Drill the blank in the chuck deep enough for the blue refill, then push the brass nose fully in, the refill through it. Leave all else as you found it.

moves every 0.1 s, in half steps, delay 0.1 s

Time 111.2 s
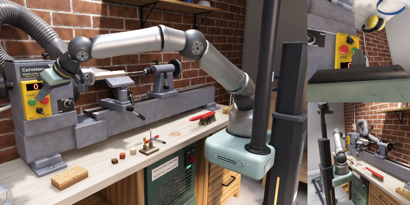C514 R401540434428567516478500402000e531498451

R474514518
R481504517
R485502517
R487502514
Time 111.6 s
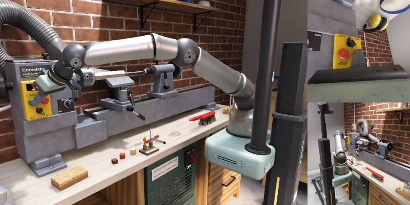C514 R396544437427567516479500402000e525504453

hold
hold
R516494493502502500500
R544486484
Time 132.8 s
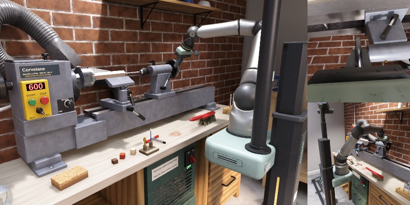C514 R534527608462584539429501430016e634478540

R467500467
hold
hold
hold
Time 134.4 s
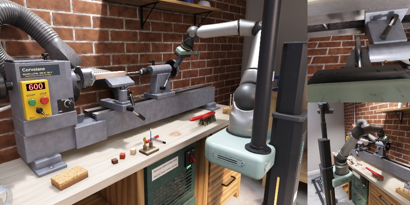C514 R533527607462584539429501430016e634478540

hold
hold
hold
R467500467
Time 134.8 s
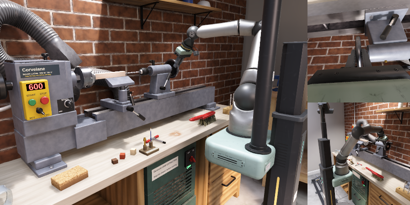C514 R533527607462584539429501430016e634478540

hold
hold
R467500467
hold
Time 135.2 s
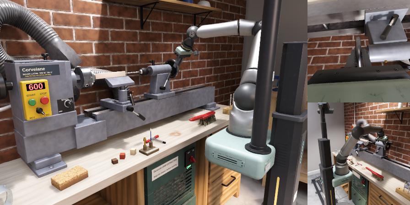C514 R533527607462584539429501430016e634478540

hold
hold
R467500467
hold
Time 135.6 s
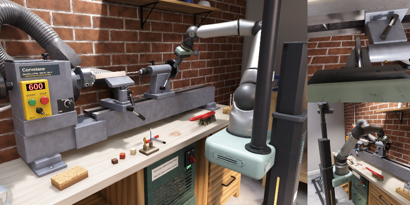C514 R533527607462584539429501430016e634478540

hold
R467500467
hold
hold
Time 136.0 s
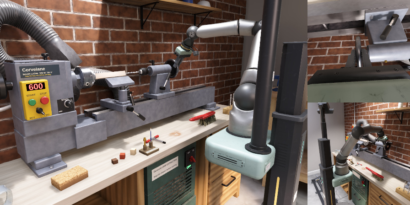C514 R533527607462584539429501430016e634478540

hold
R467500467
hold
hold
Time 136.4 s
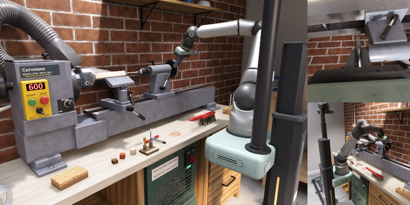C514 R532527606462584539429501430016e634478540

hold
R467500467
hold
hold
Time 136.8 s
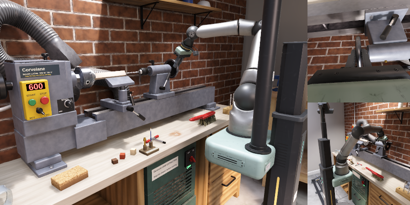C514 R532527606462584539429501430016e634478540

R467500467
hold
hold
R467500467
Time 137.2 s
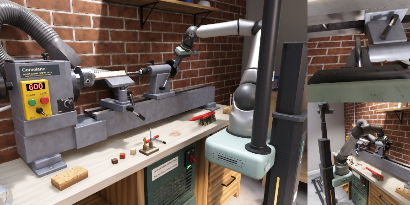C514 R532527606462584539429501430016e634478540

hold
hold
hold
R467500467
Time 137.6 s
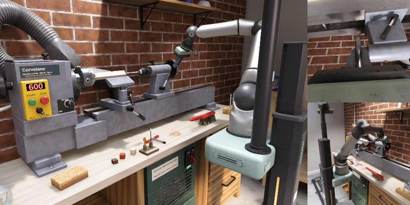C514 R532527606462584539429501430016e634478540

hold
hold
R467500467
hold
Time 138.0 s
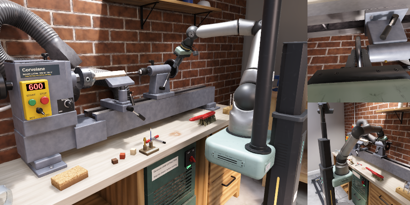C514 R532527606462584539429501430016e633478540

hold
R467500467
hold
hold
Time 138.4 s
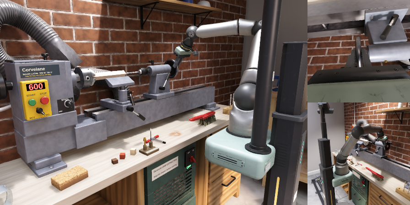C514 R532527606462584539429501430016e633478540

R467500467
hold
hold
R467500467
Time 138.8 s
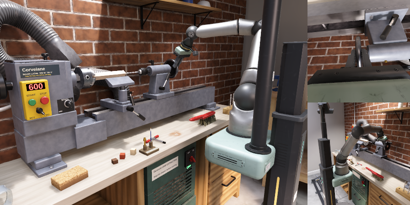C514 R532527606462584539429501430016e633478540

hold
hold
hold
R467500467
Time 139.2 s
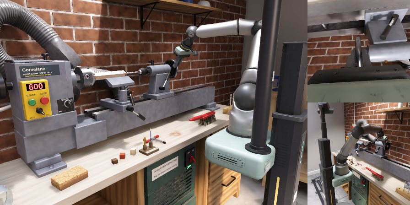C514 R532527606462584539429501430016e633478540

hold
hold
hold
R467500467
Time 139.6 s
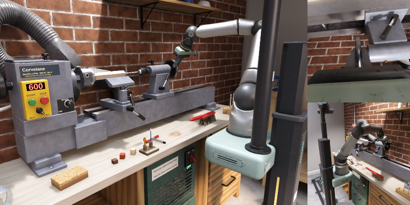C514 R531527605462584539429501430016e633477540

hold
hold
hold
R467500467
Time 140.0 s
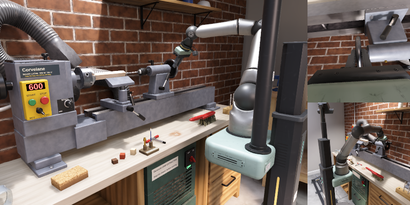C514 R531527605462584539429501430016e633477540

hold
hold
hold
R467500467
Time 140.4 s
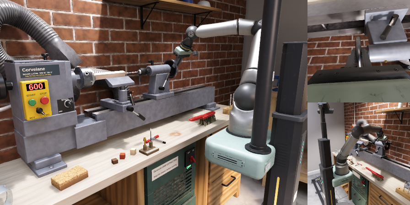C514 R531527605462584539429501430016e633477539

hold
hold
hold
R467500467
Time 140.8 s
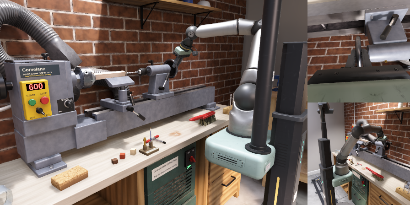C514 R531527605462584539429501430016e633477539

hold
hold
hold
R467500467
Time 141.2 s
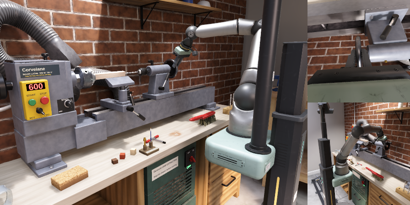C514 R531527605462584539429501430016e633477539

hold
hold
hold
R467500467
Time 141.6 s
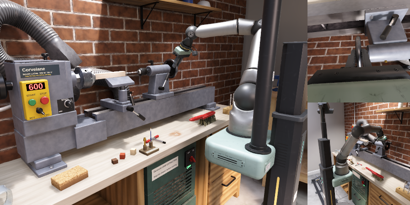C514 R531527605462584539429501430016e633477539

hold
hold
hold
hold
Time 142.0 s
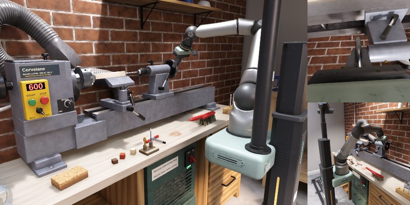C514 R531527605462584539429501430016e633477539

R467500467
hold
hold
hold
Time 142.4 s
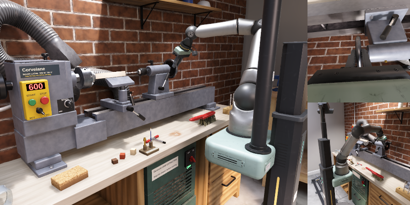C514 R531527605462584539429501430016e633477539

R467500467
hold
hold
hold
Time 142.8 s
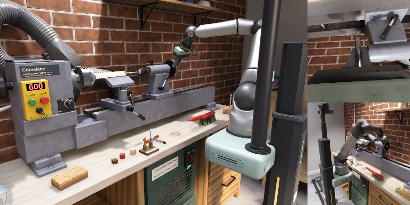C514 R530527604462584539429501430016e632477539

R467500467
hold
hold
R467500467
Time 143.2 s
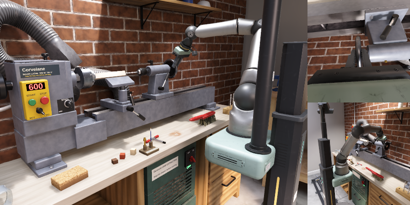C514 R530527604462584539429501430016e632477539

hold
hold
R483500483
R498500498
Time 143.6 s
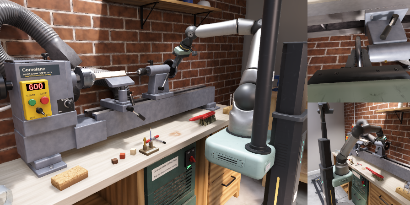C514 R530527604462584539429501430016e632477539

R516500515
R531500530e520518512
R545500545e528524515
R553500555e530524514
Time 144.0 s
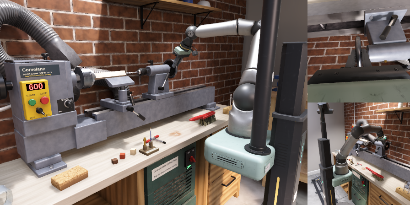C514 R531527605461584538430500429016e634479540

R546500547e524520511
R533500533
R508500510
R490500490
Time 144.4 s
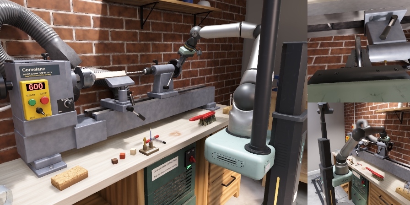C514 R538527613461584538430500428016e638482543

R471500472
R455500455
R449500448
R453500455e479486492
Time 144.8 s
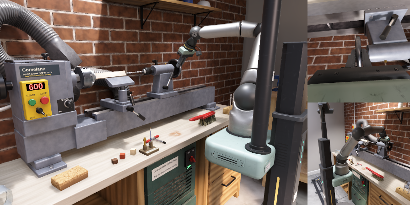C514 R536527610461584539429500429016e636480541

R467500467
R476500477
R477500480
R478500478
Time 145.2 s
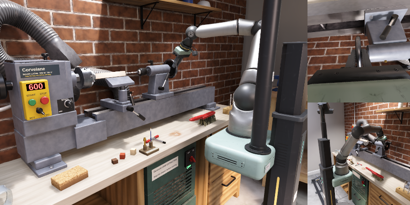C514 R530527604461584539429500429016e633478540

R474500475
R471500472
R471500470
hold
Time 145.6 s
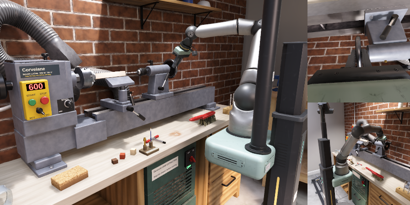C514 R530527604462584539429500429016e633477539

hold
R469500470
hold
hold
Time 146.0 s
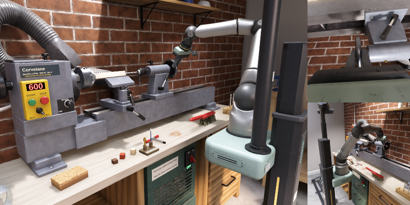C514 R530527604462584539429501430016e632477539

R467500467
hold
hold
hold
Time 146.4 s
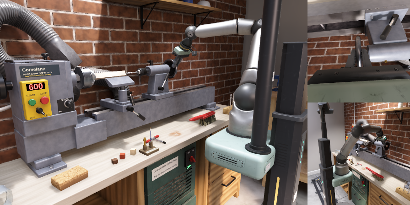C514 R530527604462584539429501430016e632477539

hold
hold
hold
R467500467
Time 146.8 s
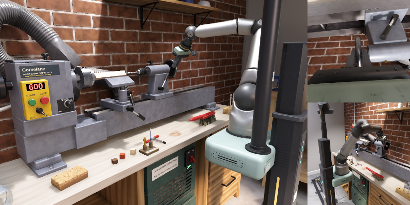C514 R530527604462584539429501430016e632477539

hold
hold
hold
hold
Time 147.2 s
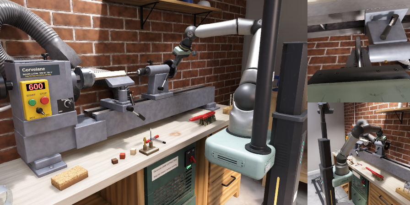C514 R530527604462584539429501430016e632477539

hold
R467500467
hold
hold
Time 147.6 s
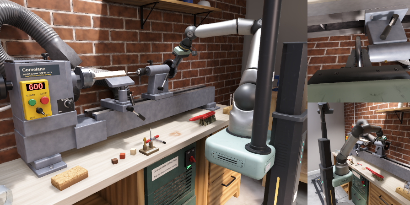C514 R530527604462584539429501430016e632477539

hold
hold
hold
hold
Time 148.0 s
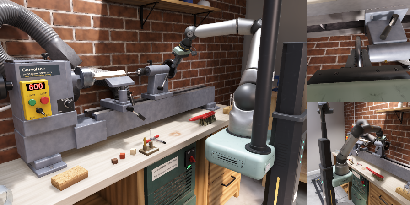C514 R529527603462584539429501430016e632477539

R467500467
hold
hold
hold
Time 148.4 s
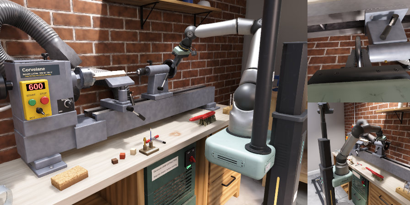C514 R529527603462584539429501430016e632477539

hold
hold
R467500467
hold
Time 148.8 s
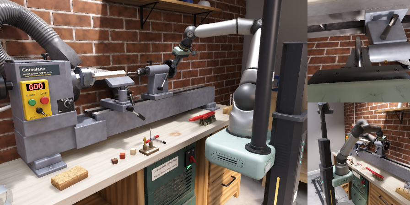C514 R529527603462584539429501430016e632476539

hold
hold
R467500467
hold
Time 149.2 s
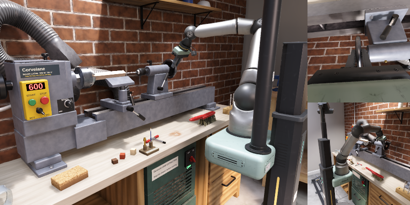C514 R529527603462584539429501430016e632476539

hold
hold
R467500467
hold
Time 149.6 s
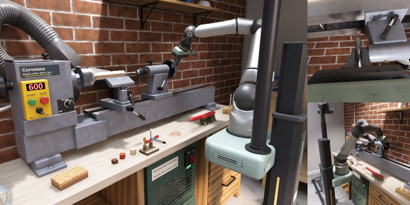C514 R529527603462584539429501430016e631476539

hold
hold
R467500467
hold
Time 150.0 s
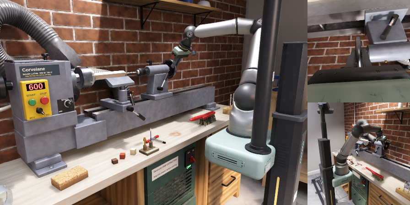C514 R529527603462584539429501430016e631476539

hold
hold
R467500467
hold
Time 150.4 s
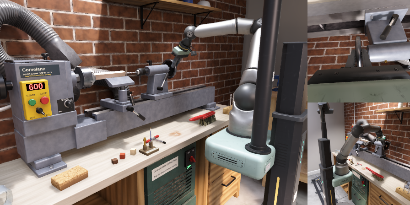C514 R529527603462584539429501430016e631476539

hold
hold
hold
R467500467
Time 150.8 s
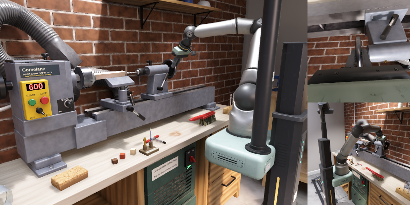C514 R529527603462584539429501430016e631476539

hold
hold
hold
hold
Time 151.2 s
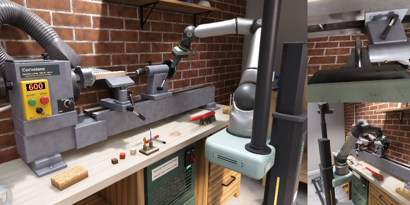C514 R528527602462584539429501430016e631476539

R467500467
hold
hold
hold
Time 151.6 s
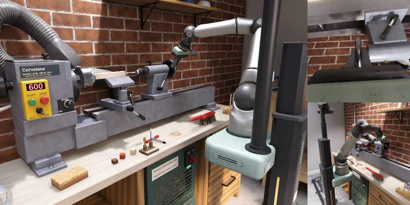C514 R528527602462584539429501430016e631476538

hold
R467500467
hold
hold
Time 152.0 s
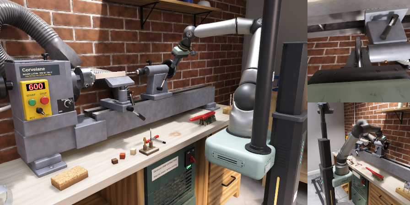C514 R528527602462584539429501430016e631476538

hold
R467500467
hold
hold
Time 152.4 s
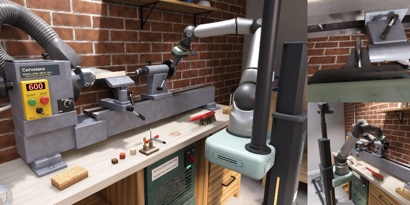C514 R528527602462584539429501430016e631476538

hold
R467500467
hold
hold
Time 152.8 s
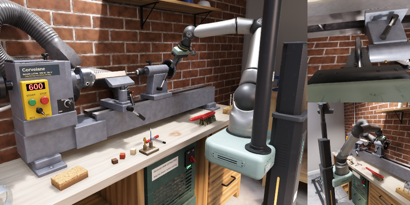C514 R528527602462584539429501430016e631476538

hold
hold
R467500467
hold
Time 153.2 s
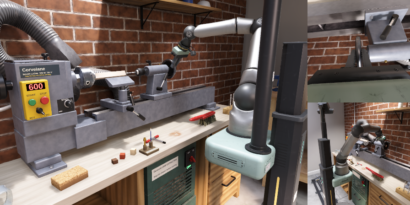C514 R528527602462584539429501430016e631476538

hold
hold
R467500467
hold
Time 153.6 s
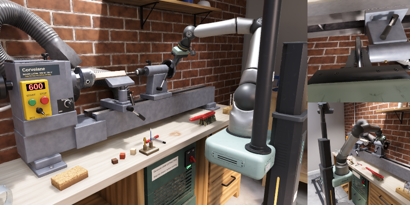C514 R528527602462584539429501430016e631476538

hold
hold
hold
R467500467
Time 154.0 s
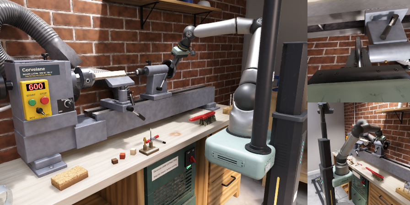C514 R528527602462584539429501430016e630476538

hold
hold
hold
hold
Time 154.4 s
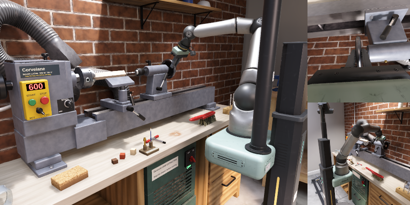C514 R527527601462584539429501430016e630476538

R467500467
hold
hold
hold
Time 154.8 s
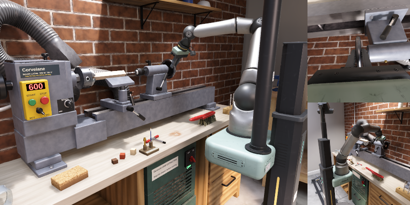C514 R527527601462584539429501430016e630475538

R467500467
hold
hold
hold
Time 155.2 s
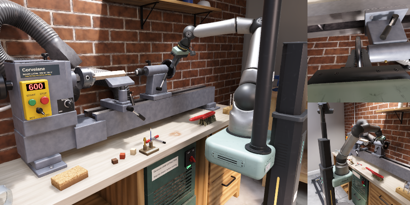C514 R527527601462584539429501430016e630475538

R467500467
hold
hold
hold
